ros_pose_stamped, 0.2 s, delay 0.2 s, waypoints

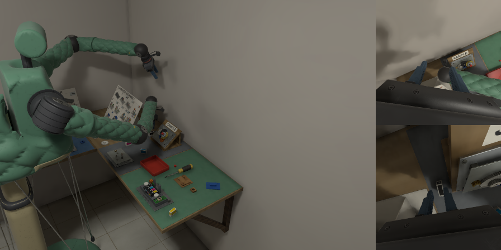R 840 270 72, 0 0 -100, -6 -100 0, 25. L 868 246 493, 52 0 -85, -54 -77 -33, 56. Base. Camera -128 -1397 1177, 54 68 -49, 80 -60 4
right_pose: {position: {x: 0.8397, y: 0.2701, z: 0.0718}, orientation: {x: 0.999, y: -0.032, z: -0.001, w: 0.001}}
right_gripper: {position: 0.0250}
left_pose: {position: {x: 0.8677, y: 0.2458, z: 0.4929}, orientation: {x: -0.906, y: 0.327, z: -0.255, w: 0.092}}
left_gripper: {position: 0.0558}
base: {forward: 0.0000, left: 0.0000, turn_left: 0.000}

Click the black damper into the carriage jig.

right_pose: {position: {x: 0.8399, y: 0.2704, z: 0.0719}, orientation: {x: 1.000, y: -0.030, z: 0.002, w: -0.001}}
left_pose: {position: {x: 0.8676, y: 0.2471, z: 0.4920}, orientation: {x: -0.906, y: 0.326, z: -0.255, w: 0.090}}
base: {forward: 0.0002, left: 0.0001, turn_left: 0.000}
